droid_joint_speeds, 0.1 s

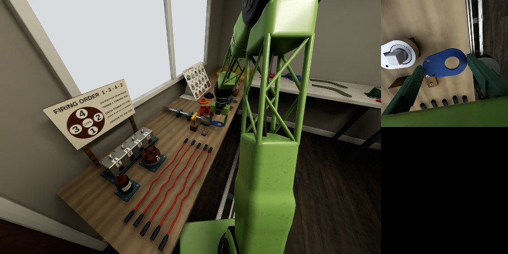R joints 4 25 119 0 36 28, 700 -46 70, 0 0 -100, -53 -85 0, 86. Torso joints 534. Base. Head -4 40. Camera 25 189 605, 77 -6 -64, -7 -100 0

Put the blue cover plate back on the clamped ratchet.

[-0.19, 0.04, -0.43, 0.01, 0.38, 0.18, 0.27, 0.000, 0.000, 0.000, 0.00, 0.00, 0.00]
